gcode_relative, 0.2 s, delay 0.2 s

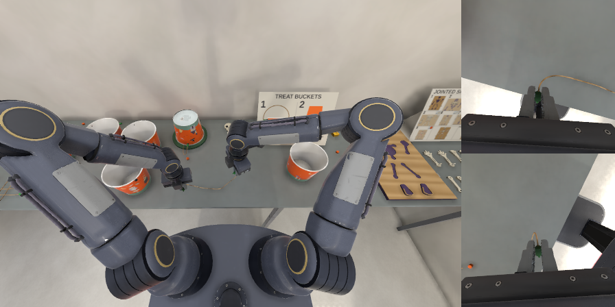R 378 -26 186, 0 0 -100, -90 -44 0, 10. L 349 214 93, 1 0 -100, 23 -97 0, 10. Base. Head 0 54. Camera 46 0 778, 58 0 -81, 0 -100 0

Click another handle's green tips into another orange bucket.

T1 G91 G1 X5.6 Y-13.8 Z5.0 A0.0 B-0.1 C-0.7 S0.0
T2 G91 G1 X9.6 Y-13.1 Z18.4 A0.0 B0.0 C8.1 S0.0
